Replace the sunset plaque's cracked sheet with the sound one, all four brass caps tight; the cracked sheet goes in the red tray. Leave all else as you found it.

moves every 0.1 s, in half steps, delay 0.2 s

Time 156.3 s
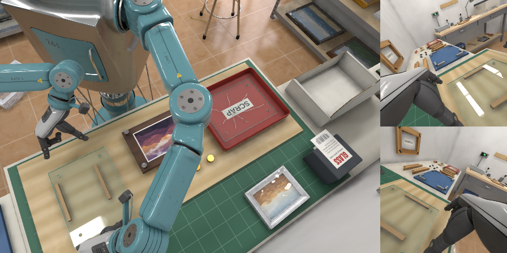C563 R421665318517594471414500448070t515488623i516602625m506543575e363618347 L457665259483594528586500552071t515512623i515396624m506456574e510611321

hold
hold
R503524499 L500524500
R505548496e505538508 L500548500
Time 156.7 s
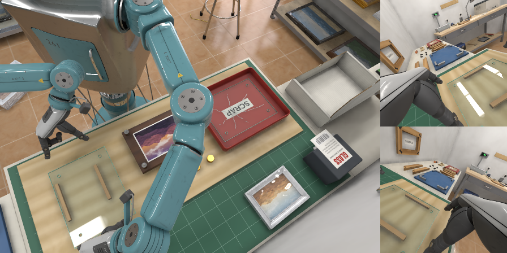C563 R421665318517594471414500448070t515488623i516602625m506543575e363618347 L457665259483594528586500552071t515512623i515396624m506456574e510611321

R503564495500502500500e506562513 L500566500500502500500
R503566495e504570519 L500566500
R504554498e504562519 L498554503
R502536497e501546517 L498536503500500500500
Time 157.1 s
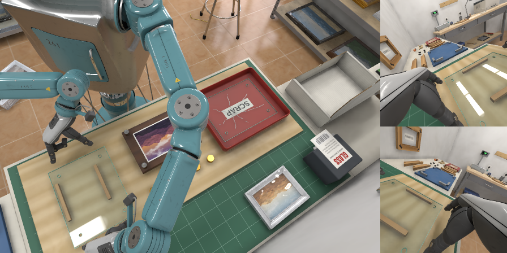C563 R422677317517594472414500449070t515488623i516602625m506543575e364629350 L457677259483594529586500551071t515512623i515396624m506456574e508617321

R503520495e501526510 L497518505
R503508492 L495508508
R505502492 L495502508
R505498492 L496498509i500498499
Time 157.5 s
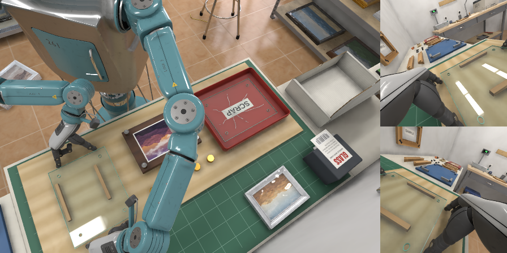C563 R422682316517594471414500449070t515488623i516602625m506543575e365635352 L456682260483594529586500551071t515512623i515396624m506456574e507620321

R504494493i500504498 L497494508i500497499
R503486495t501500500i500505498 L497488505
R502480497i500506498 L496480502t502500500
R503474499i501506498 L496474502i501498499
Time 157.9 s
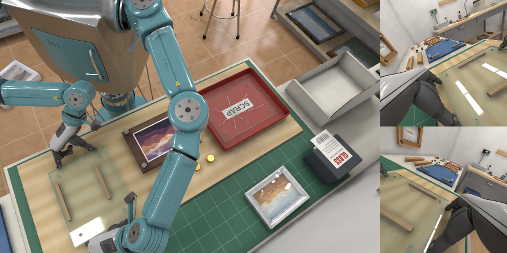C563 R423681315517594471414500449070t513488623i515602625m506543575e366634352 L456681261483594528586500551071t513512623i514395624m506456574e509619322

R503462499t503499500i501506498e500478493 L498462503t503501500i502498500
R501450498t504498500i502504499e500456486 L498450503
R501446498e499444483 L498448503t503501500
R501452498t505498500e500448486 L498454503t504501500
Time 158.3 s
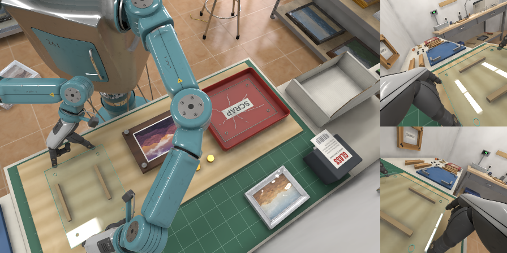C563 R423674315517594471414500449072t513489623i514607623m506543575e366630350 L455674261483594528586500551071t513512623i514394623m506456574e511615322

R502468497t505498500i502501500e501466491 L498470503i502499500
Lt505502500
Rt505498500
Rt506498500i502500500 Li503500500
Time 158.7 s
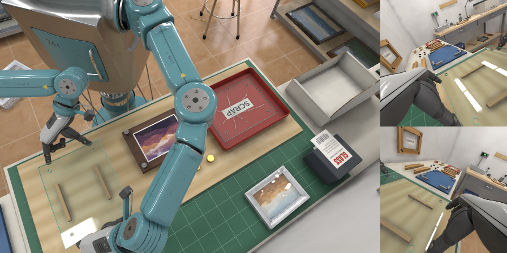C563 R423667315517594471414500449072t514488623i515607623m506543575e366623348 L456667261483594528586500551072t514511623i514393623m506456574e512612322

R501498498 Lt505502500
Rt506499500
Rt506499500 Lt506502500 B500500502
Ri502501500 B500500505
Ri503501500 B499500508
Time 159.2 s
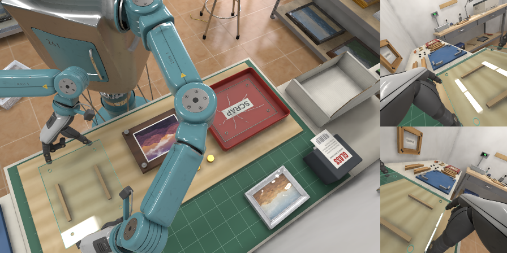C563 R423667315517594472414500449072t514487623i515606623m506543575e366623348 L456667261483594528586500551072t514512623i515395623m506456574e513612322

Rt507500500 B499501510
B499501512
B499501513
Rt507500500 Li502500500 B498500514
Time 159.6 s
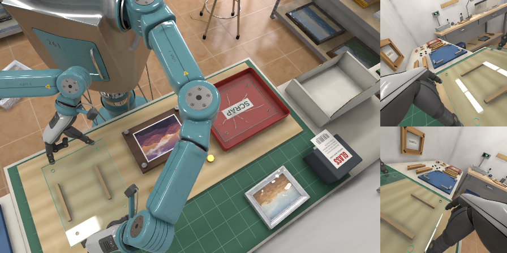C563 R426667315517594472415500447072t515487623i515606623m506543575e369623347 L460667262483594528585500553072t515513623i515395623m506456574e516612325

Lt505501500i502501500 B498500516
Li502502501 B499501517
Li502503501 B499501517
Ri502499500 Li503504501 B499501516
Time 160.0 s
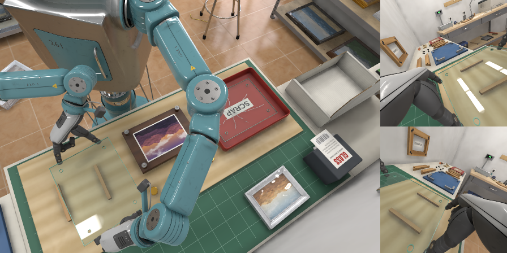C563 R432667316519594473418500443072t515488623i516606623m506543575e373623345 L468667264481594527582500557072t515513623i515396623m506456574e521612330

Ri502498500 Lt506500500i503505501 B498501515
Rt507500500i501498500 Li503505502 B498501515
Ri502497501 Li502505502 B499501514
Rt508501500i502496501 Lt505498501i502506502 B499500512
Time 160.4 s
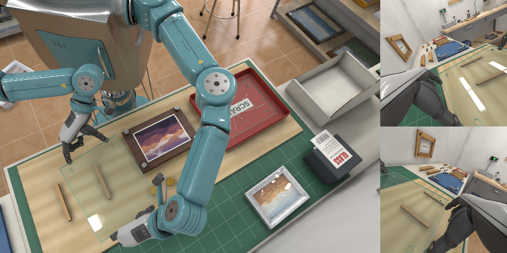C563 R437667317520594474421500439072t515487623i516604624m506543575e377623343 L476667267480594526579500561071t515514622i516399624m506456574e526612335

Ri502495502 Lt505498501i502506502 B499500510
Ri502495502 Lt505497501i502506501 B499500508
Rt507503501i502494502 Li502506501 B500500505
Rt505504501i501494502 Lt505496501
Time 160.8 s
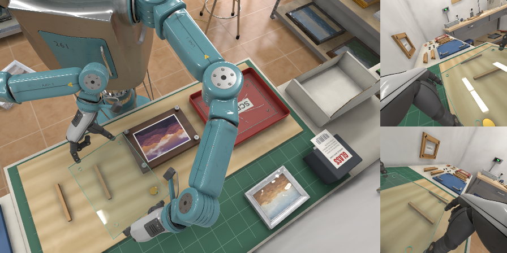C563 R441667318521594475423500436071t516486622i516600625m506543575e380623341 L482667269479594525577500564071t515515622i515402626m506456574e529612339

Rt504505501i501494502 B500501501
Rt503505501 Lt505495502 B499501503
Rt502506501i502494501 Lt504495502 B499500505
Rt501506501i502496501 Li503504502 B499500507
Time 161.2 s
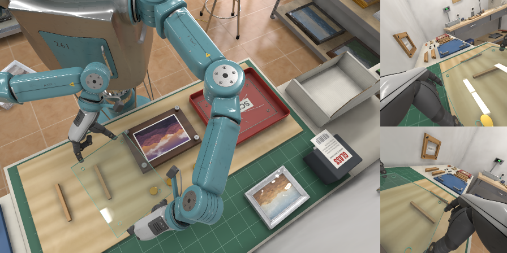C563 R442667318521594475424500435070t516486622i515598626m506543575e381623341 L483667270479594525576500565069t516514622i515404626m506456574e529612340

Rt500505501 Lt504495501i503505501 B500500510
Rt504502500i502499500 Lt504496501i503505501 B499501512
Rt501502500i503498500 Lt503497501i502504501 B499501514
Rt505501500i503499500 Li502502501 B499501515
